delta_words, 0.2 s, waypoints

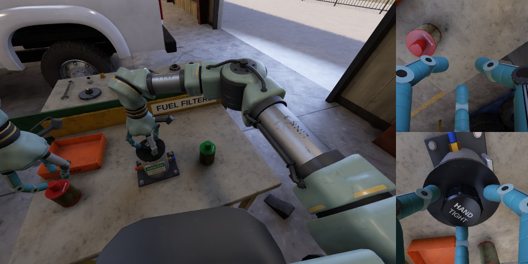R -177 444 362, 0 100 0, -41 0 -91, 60, tips 0 -38 146, 33 19 146, -33 19 146. L -388 384 205, 0 100 0, 99 0 15, 38, tips 0 27 147, 24 -14 146, -24 -14 146. Base. Camera 607, 0 72 69, 100 0 0

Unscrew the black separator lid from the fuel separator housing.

R right 0 cw 13 close 30t500515500i487492500m512493500 L right 0 tipaway 0t500500500i500500500m500500500 B500500500
